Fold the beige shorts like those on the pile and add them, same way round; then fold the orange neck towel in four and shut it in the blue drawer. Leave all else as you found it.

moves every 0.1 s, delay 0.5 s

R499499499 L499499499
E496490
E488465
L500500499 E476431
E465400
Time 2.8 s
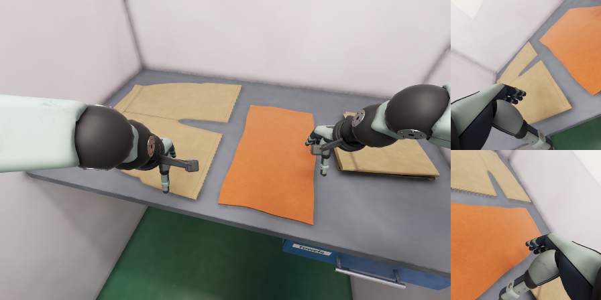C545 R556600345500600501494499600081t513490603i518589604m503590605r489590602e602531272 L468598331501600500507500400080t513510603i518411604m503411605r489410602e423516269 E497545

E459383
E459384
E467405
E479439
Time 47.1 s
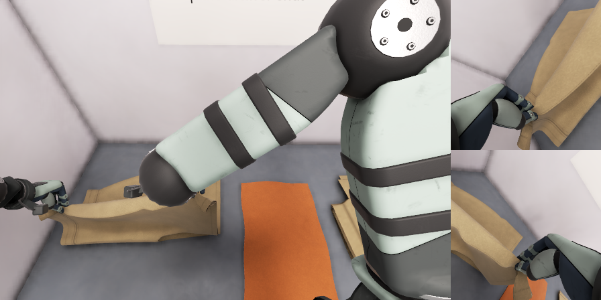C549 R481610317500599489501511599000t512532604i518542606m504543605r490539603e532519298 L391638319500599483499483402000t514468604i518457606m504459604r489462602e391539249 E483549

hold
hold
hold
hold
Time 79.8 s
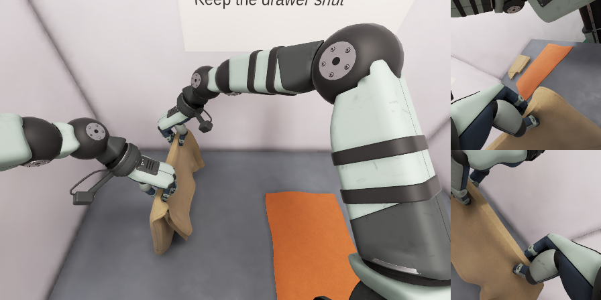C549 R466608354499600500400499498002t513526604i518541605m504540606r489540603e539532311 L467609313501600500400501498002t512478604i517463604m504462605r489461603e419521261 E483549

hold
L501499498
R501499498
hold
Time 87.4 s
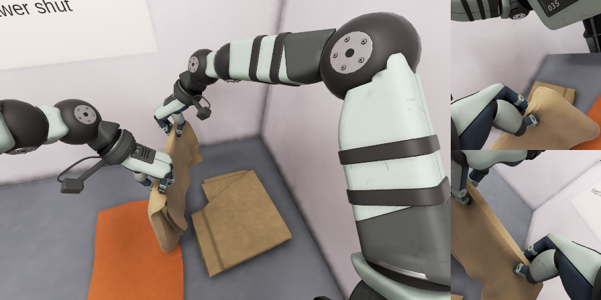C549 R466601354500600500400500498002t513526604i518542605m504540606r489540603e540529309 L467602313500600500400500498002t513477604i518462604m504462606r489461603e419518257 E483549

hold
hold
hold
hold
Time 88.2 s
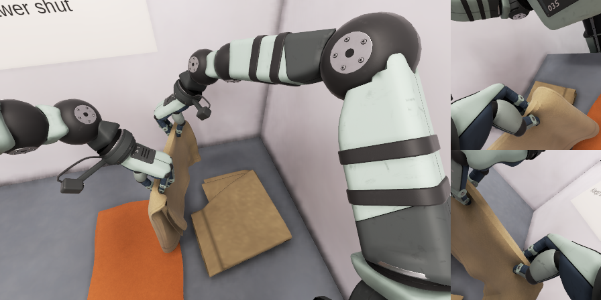C549 R466601354500600500400500498002t513526604i518541605m504540606r489540603e540529309 L467602313500600500400500498002t513477604i518462604m504462606r489461603e419518257 E483549

hold
hold
hold
hold
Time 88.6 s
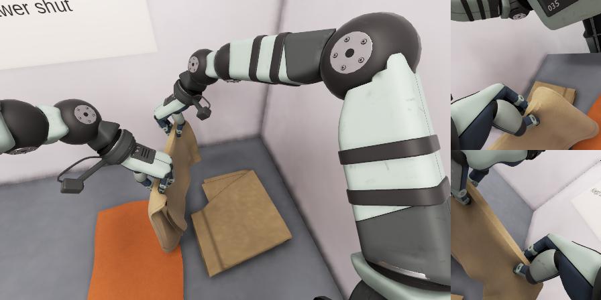C549 R466601354500600500400500498002t513526604i518541605m504540606r489540603e540529309 L467602313500600500400500498002t513477604i518462604m504462606r489461603e419518257 E483549

hold
hold
hold
hold
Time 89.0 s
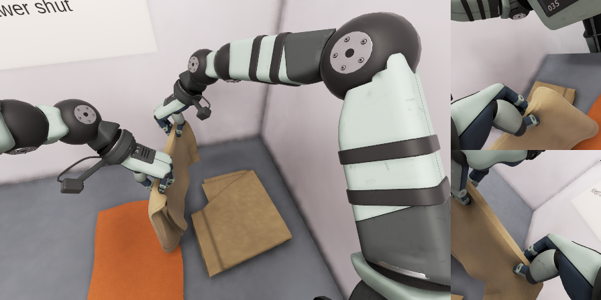C549 R466601354500600500400500498002t513526604i518541605m504540606r489540603e540529309 L467602313500600500400500498002t513477604i518462604m504462606r489461603e419518257 E483549

hold
hold
hold
hold
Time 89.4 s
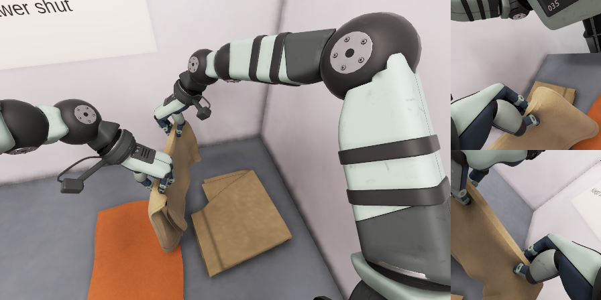C549 R466601354500600500400500498002t513526604i518541605m504540606r489540603e540529309 L467602313500600500400500498002t513477604i518462604m504462606r489461603e419518257 E483549

hold
hold
hold
hold
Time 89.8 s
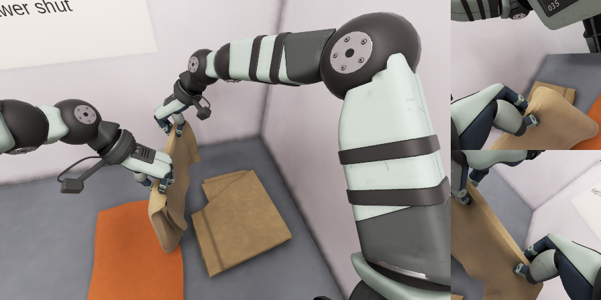C549 R466601354500600500400500498002t513526604i518541605m504540606r489540603e540529309 L467602313500600500400500498002t513477604i518462604m504462606r489461603e419518257 E483549

hold
hold
hold
hold
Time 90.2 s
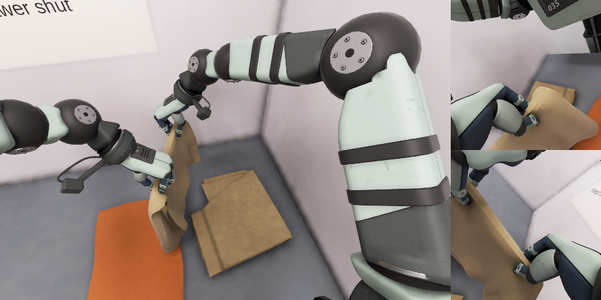C549 R466601354500600500400500498002t513526604i518541605m504540606r489540603e540529309 L467602313500600500400500498002t513477604i518462604m504462606r489461603e419518257 E483549

hold
hold
hold
hold
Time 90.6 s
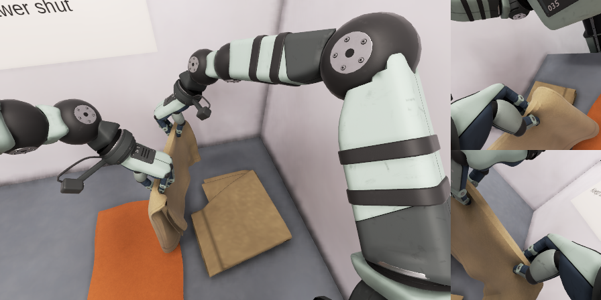C549 R466601354500600500400500498002t513526604i518541605m504540606r489540603e540529309 L467602313500600500400500498002t513477604i518462604m504462606r489461603e419518257 E483549

hold
hold
hold
hold
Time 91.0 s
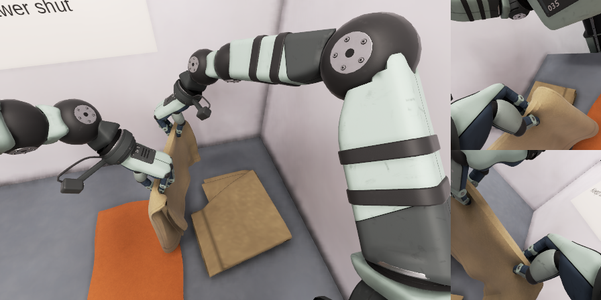C549 R466601354500600500400500498002t513526604i518541605m504540606r489540603e540529309 L467602313500600500400500498002t513477604i518462604m504462606r489461603e419518257 E483549

hold
hold
R498499493500498500500 L502500494500498500500
R495499487500497500500 L503500489500497500500
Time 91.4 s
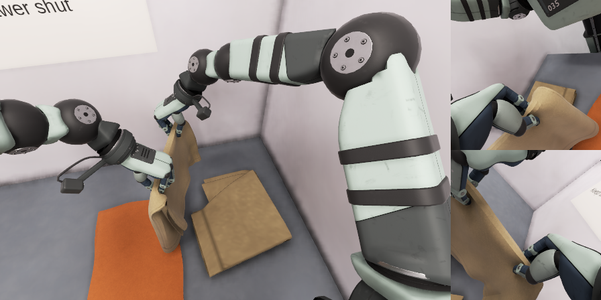C549 R466601354500600500400500498002t513526604i518541605m504540606r489540603e540529309 L467602313500600500400500498002t513477604i518462604m504462605r489461603e419518257 E483549

R492499480500495500500 L504499483500495500500
R489500476500493500500 L505500479501493500500
R489501473500491500500 L506501477501491500500
R489501473500491500500 L506502476500491500500
R491502475500491500500 L506503478500491500500
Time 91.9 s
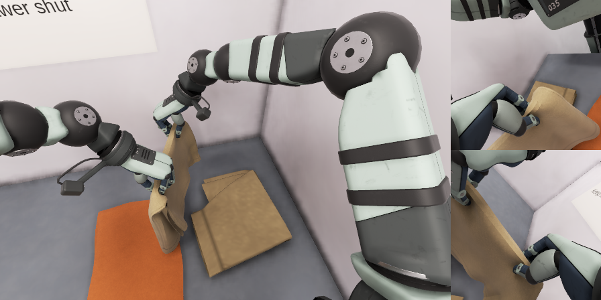C549 R465601352500600500400500496002t513526604i518541605m504540606r489540603e540529309 L467602312500600500400500497002t513477604i518462604m504462605r489461603e419518256 E483549

R493504477500490500500 L506504480500491500500
R495505481500490500500 L506504483500490500500
R497505484500491500500 L505505486500490500500
R498506488500491500500 L504505489500491500500
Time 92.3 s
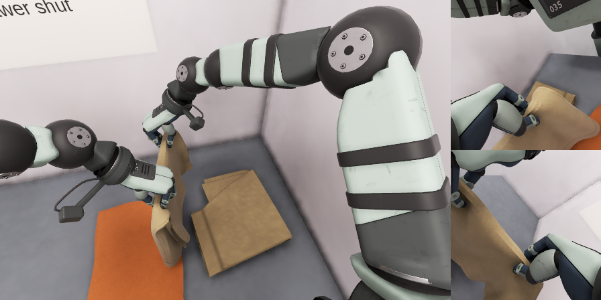C549 R461602343500600500401500486002t513526604i518541605m504540606r489540603e538528308 L469603304500600500401500486002t513477604i518462604m504462606r489461603e418515251 E483549

R499506492500491500500 L503506493500491500500
R501508497500494500500 L504508496500494500500
R504510500500497499500 L505510499499497500500
R508514502 L508514501
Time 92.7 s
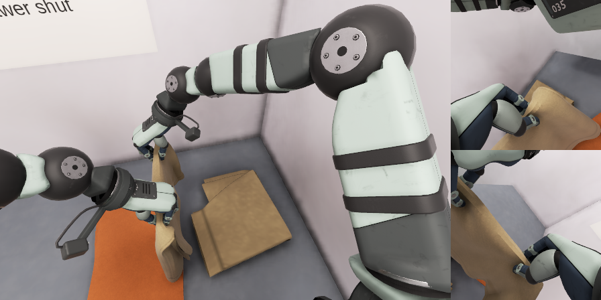C549 R458604335500600500404500472002t513526604i518541605m504540606r489540603e535527306 L472605297500600500404500472002t512477604i518462604m504462606r489461603e418513245 E483549

R511517503500500499500 L511517503
R514520504501500499500 L514520504
R515520505501500499500 L515521504
R516520505 L516521505
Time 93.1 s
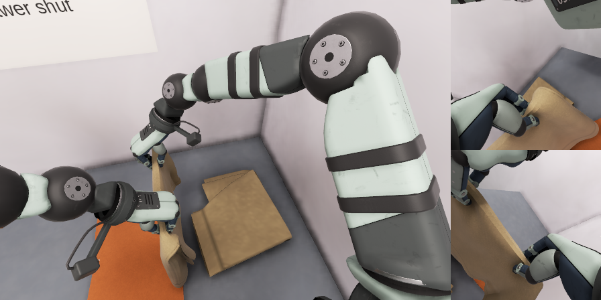C549 R457607332500600500407500462002t513526604i518542605m504540606r489540603e533529307 L473608294500600500407501463002t512477604i518462604m504462606r489461603e418512244 E483549

R516519505500500499500 L517520505
R517517505501500498500 L517517505
R517514505501500498500 L517514505
R517511506501500498500 L517511505
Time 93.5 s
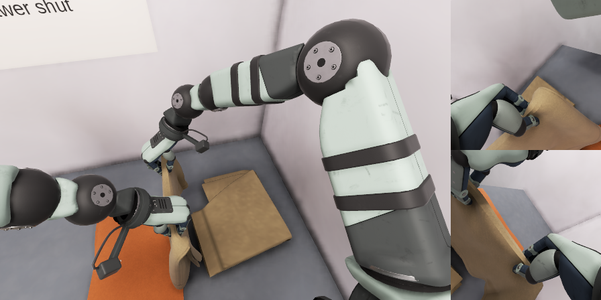C549 R462615334502600501408502462002t513526604i518542605m504540606r489540603e533531309 L477616296500600500407500462002t512477604i518462604m504462606r489461603e421514253 E483549

R518509506501500497500 L518510506
R519508506501500497500 L520509506
R520508507501500497500 L520509506
R520508507502500497500 L520508507
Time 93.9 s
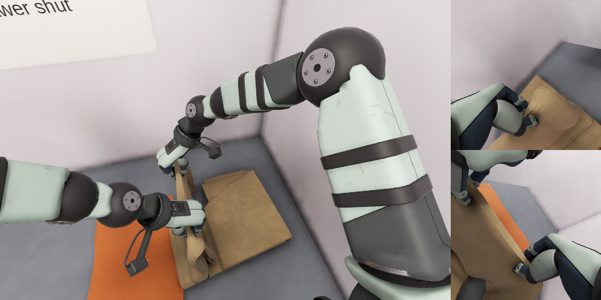C549 R468623336504600501408504462002t513526604i518542605m504540606r489540603e534534311 L484624299500600499407500462002t512477604i518462604m504462606r489461603e426519263 E483549

R519508506502500496500 L520508507
R519508506501500496500 L520508506
R518508506501500496500 L519508506
R518508507501500497500 L519508506
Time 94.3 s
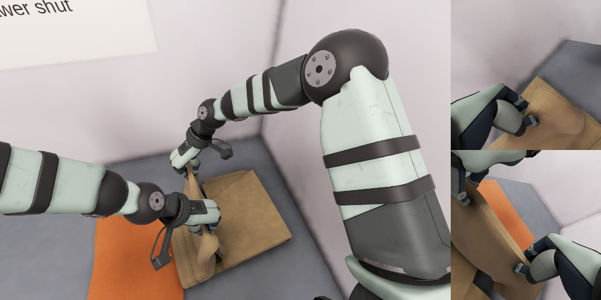C549 R476627340507600503408507462002t513526604i518542605m504540606r489540603e536534312 L491628302500600500407500462002t512477604i518462604m504462606r489461603e433523270 E483549

R518508506502499497500 L519508506
R517508505502500497500 L516508505
R514506504501500497500 L513506504
R510504503 L510504503
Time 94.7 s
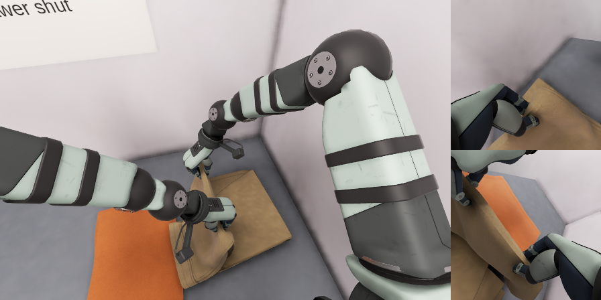C549 R484631343512599504408513463002t513526604i518542605m504540606r489540603e537535313 L500632305500600499407500462002t512477604i518462604m504462606r489461603e440526275 E483549

R506502502501500499500 L507503501
R503500500501500499500 L503501500
hold
hold
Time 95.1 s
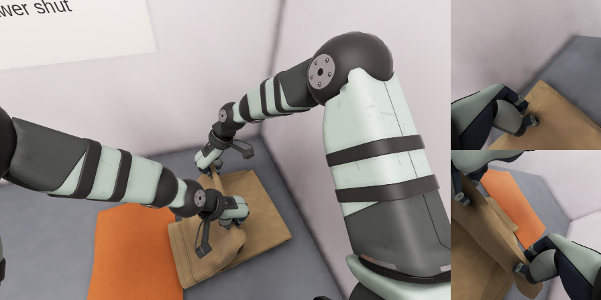C549 R491635346516598507409517463002t513526604i518541605m504540606r489540603e538536313 L507636308500600499407500462002t512477604i518462604m504462606r489461603e446530279 E483549

hold
hold
R499499499
R498499499 L498500498
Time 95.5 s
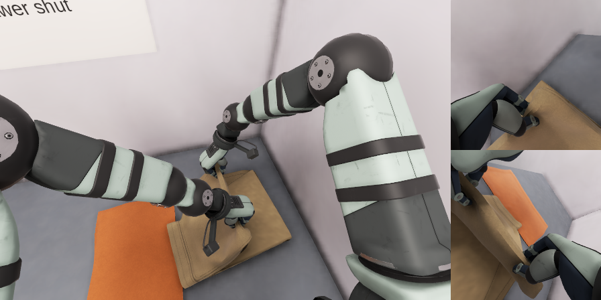C549 R494636347517598507409519463002t513526604i518541605m504540606r489540603e539536314 L509637309500600500407500462002t512477604i518462604m504462606r489461603e449532281 E483549

hold
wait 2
L500499499
R500499499
R502501500500500499500 L502501500
